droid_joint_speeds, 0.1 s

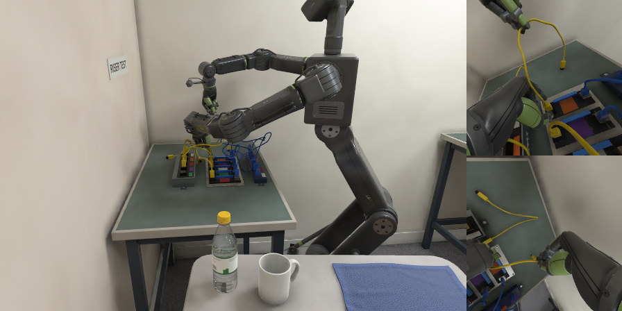R joints 98 15 -104 64 91 -94 85, 548 -110 197, -48 14 -87, 63 -63 -45, 0, tips 15 40 125, 23 49 125, 6 52 125, -10 43 56, -22 42 51. L joints 62 22 -73 65 99 -55 -32, 528 10 57, -24 -17 -96, -42 91 -5, 15, tips 15 -25 124, 15 -68 126, 6 -43 74, -10 -41 65, -21 -38 59. Torso joints 456. Base. Camera 13 1293 553, 28 -89 -35, -95 -30 -1

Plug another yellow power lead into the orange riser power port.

[0.00, 0.00, 0.00, 0.00, 0.00, 0.00, 0.00, 1.00, 0.000, 0.000, 0.000, 0.000, 0.000, 0.000, 0.000, 0.000, 0.000, 0.000, 0.000, 0.000, 0.000, 0.000, 0.000, 0.21, 0.05, 0.10, 0.05, 0.04, -0.23, 0.12, 0.84, 0.000, 0.000, 0.000, 0.000, 0.000, 0.000, 0.000, 0.000, 0.000, 0.000, 0.000, 0.000, 0.000, 0.000, 0.000, 0.000, 0.000, 0.000, 0.00]
